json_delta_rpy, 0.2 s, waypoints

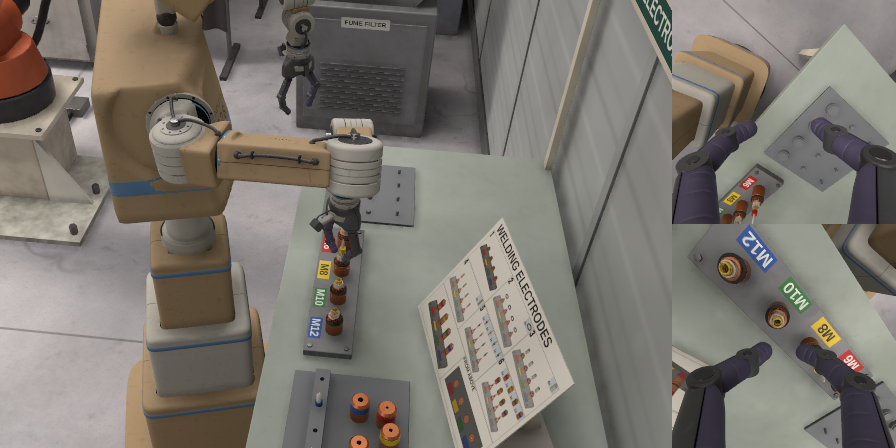R 327 -194 157, -2 2 -100, -50 87 3, 21, tips 0 -19 146, 0 19 147. L 309 299 221, 0 0 -100, 89 45 0, 49, tips 0 33 146, 0 -33 147. Base. Camera 69 -1307 1245, 16 73 -66, 98 -18 4

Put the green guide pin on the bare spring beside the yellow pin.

{"right": {"position": {"x": -16.8, "y": -53.0, "z": -7.3}, "rotation": {"roll": -0.2, "pitch": 0.3, "yaw": 0.1}, "thumb": {"thumb_x": 0.0, "thumb_y": -0.1, "thumb_z": 0.0}, "index": {"index_x": 0.0, "index_y": 0.2, "index_z": 0.0}}, "left": {"position": {"x": 0.2, "y": -0.7, "z": 0.0}, "rotation": {"roll": 0.1, "pitch": 0.0, "yaw": 0.0}, "thumb": {"thumb_x": 0.0, "thumb_y": 0.1, "thumb_z": 0.0}, "index": {"index_x": 0.0, "index_y": -0.1, "index_z": -0.1}}, "base": {"forward": 0.0, "left": 0.1, "turn_left": 0.0}}
